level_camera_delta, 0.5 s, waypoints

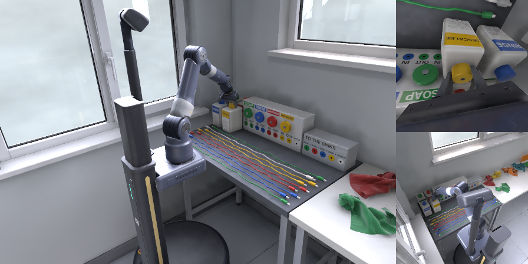R 185 636 1752, 25 88 42, -85 -1 52, 43. Base. Camera 812, -3 42 91, 100 6 0

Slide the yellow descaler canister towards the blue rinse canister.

R487492518500500500490
